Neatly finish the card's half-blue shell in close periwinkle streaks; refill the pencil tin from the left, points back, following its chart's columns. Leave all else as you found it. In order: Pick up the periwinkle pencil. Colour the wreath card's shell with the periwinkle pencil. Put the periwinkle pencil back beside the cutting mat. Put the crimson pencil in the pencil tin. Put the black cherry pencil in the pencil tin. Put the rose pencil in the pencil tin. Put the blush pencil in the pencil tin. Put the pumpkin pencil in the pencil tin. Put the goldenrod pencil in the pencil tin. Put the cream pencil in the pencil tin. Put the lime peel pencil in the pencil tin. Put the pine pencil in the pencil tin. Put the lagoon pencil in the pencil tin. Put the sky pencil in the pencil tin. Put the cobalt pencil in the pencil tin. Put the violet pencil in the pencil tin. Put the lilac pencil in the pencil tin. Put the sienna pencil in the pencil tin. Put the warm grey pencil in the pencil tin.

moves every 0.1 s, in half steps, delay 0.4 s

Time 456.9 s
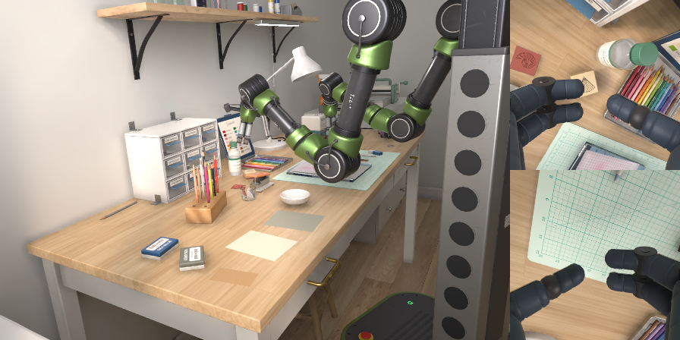C516 R575594676500600500490500401017t500482630i512517631m488517631e629573603 L481574596476593529501471596026t500522630i512479631m488479630e550578521

L405448356489444474500t500503503
L403454357489442474500t500501501
L402460359487440474500
L395474363484438477500
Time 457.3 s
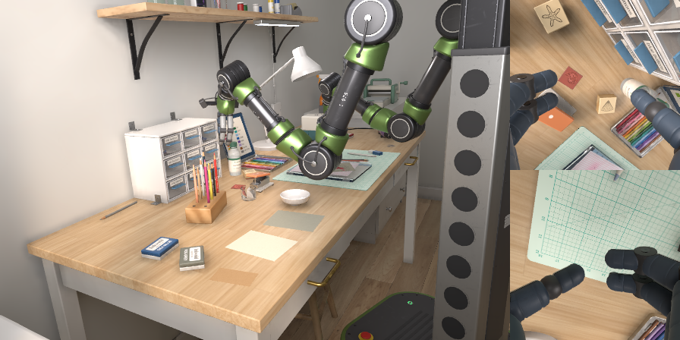C516 R574594676500600500490500401017t500482630i512517631m488517631e629573603 L465565573483596520470475592071t500544644i512456646m488456646e537574520

L387488370482438478500
L377512385481442480500
L371536402482446481500
L366564426485456487500
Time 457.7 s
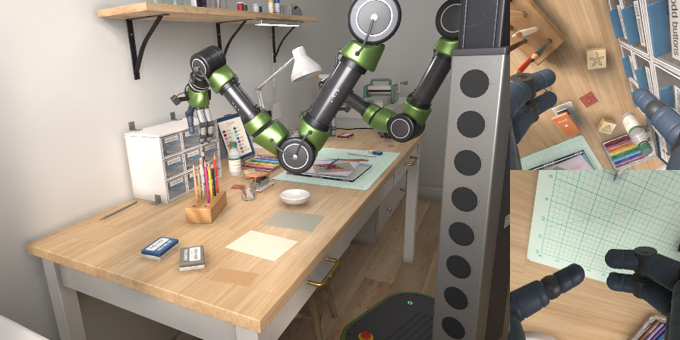C516 R574594676500600500490500401017t500482630i512517631m488517631e629573603 L448558549493599510438488578072t500545645i512456647m488456646e522567517

L367588450489466491500
L373606474492478497500
L381618491
L397622504497496503500
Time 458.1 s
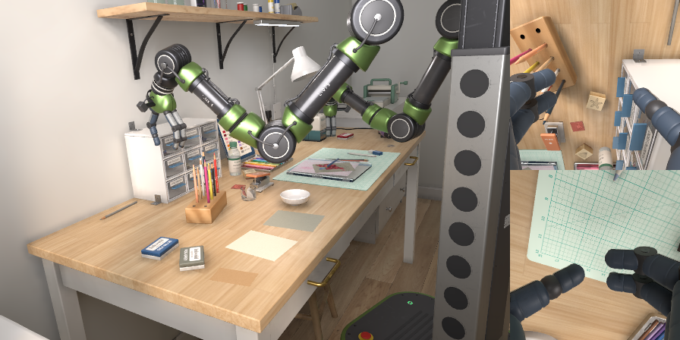C516 R574594676500600500490500401017t500482630i512517631m488517631e629573603 L427563532504600500416504555072t500545645i512456647m488456646e509557513

L413622513
L435608515
L454592516
L473568512
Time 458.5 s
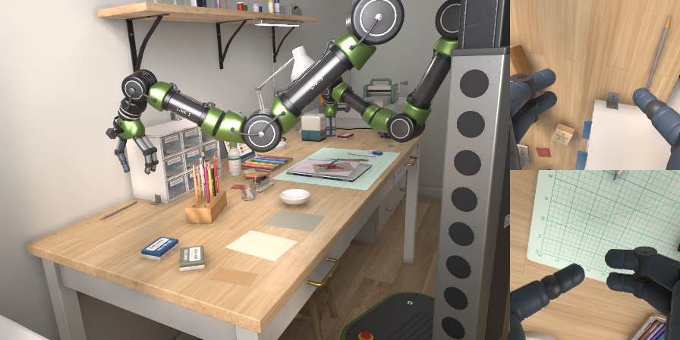C516 R574594676500600500490500401017t500482630i512517631m488517631e629573603 L407581528508600497411508546072t500545645i512456647m488456646e501549513

L487548510
L497526506
hold
hold
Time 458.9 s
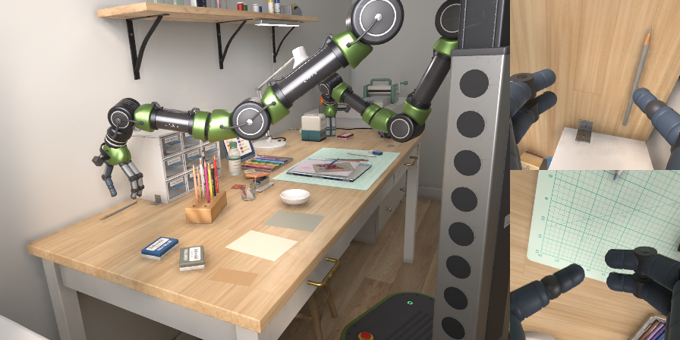C516 R574594676500600500490500401017t500482630i512517631m488517631e629573603 L397597530507600497411508546072t500545645i512456647m488456646e495542514

hold
L503498500
hold
hold
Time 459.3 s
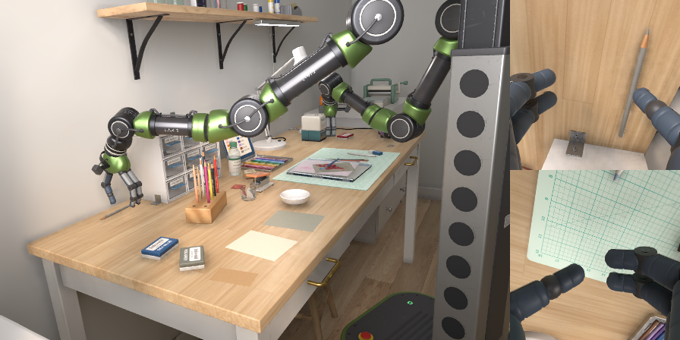C516 R574594676500600500490500401017t500482630i512517631m488517631e629573603 L396601530506600497411507546072t500545645i512456647m488456646e495541514

hold
L504496502
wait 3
L498512504
L490524507
L486530511
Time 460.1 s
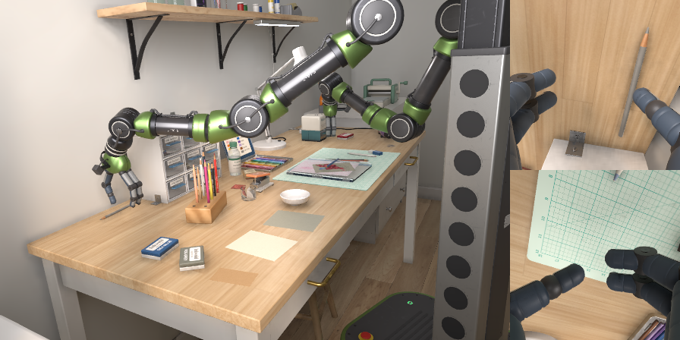C516 R574594676500600500490500401017t500482630i512517631m488517631e629573603 L396601531506600497411507546072t500545645i512456647m488456646e495542514

L484526510
L490522507
L497516503
L501510501
L506506500
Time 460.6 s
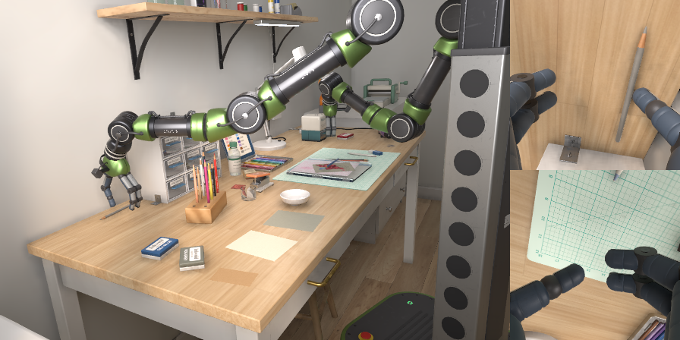C516 R574594676500600500490500401017t500482630i512517631m488517631e629573603 L395605532506600497411507546072t500545645i512456647m488456646e492536515

L509500497
L514498495
L520498489
L526498487
